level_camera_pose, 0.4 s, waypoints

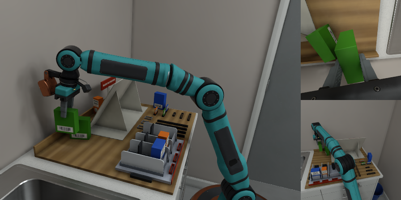R -314 386 809, -15 99 3, -16 0 -99, 35. Base. Camera 554, 2 36 93, 100 -6 0
R422597452485599503484500401035 B500500500

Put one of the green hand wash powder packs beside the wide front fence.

R451581452488599509438500421034
